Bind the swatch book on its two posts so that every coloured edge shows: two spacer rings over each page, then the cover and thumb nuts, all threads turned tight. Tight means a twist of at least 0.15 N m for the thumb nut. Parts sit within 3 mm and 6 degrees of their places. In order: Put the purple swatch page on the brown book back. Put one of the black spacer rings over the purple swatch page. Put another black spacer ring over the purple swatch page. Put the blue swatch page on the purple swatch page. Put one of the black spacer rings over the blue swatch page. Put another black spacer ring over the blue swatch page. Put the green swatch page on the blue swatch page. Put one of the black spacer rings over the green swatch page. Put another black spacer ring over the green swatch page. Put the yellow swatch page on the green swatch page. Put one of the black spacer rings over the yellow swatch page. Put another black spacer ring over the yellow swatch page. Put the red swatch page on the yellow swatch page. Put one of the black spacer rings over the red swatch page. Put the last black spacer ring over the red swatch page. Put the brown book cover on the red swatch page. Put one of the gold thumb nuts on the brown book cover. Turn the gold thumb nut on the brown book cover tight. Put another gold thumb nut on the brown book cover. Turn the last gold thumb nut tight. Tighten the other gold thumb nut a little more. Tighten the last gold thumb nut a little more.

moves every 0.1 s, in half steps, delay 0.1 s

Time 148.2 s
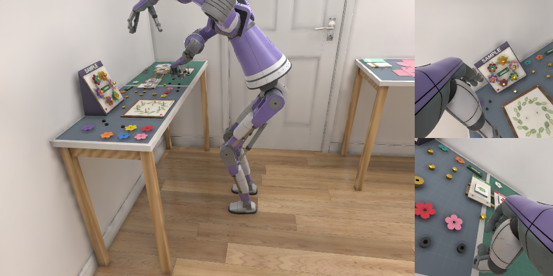C529 R452626663495600502408495538013t518527606i517567608m507543574r490540566e484580728 L436541570500600500599500484096t515512623i521394624m504394625r487393622e510518517

R502520496
hold
hold
R500500500
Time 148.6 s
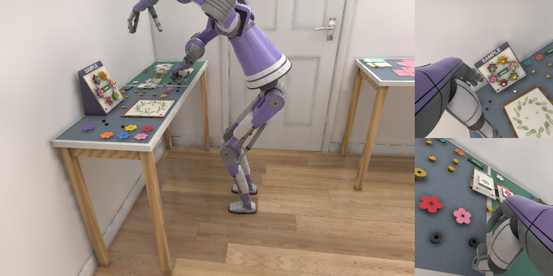C529 R453631661496600502409495542013t518527606i517567608m507543574r490540566e484583725 L436541571500600500599500484096t515512623i521394624m504394625r487393622e510518517

R499506494
R497514490
R497520490
R499524492
R498522496
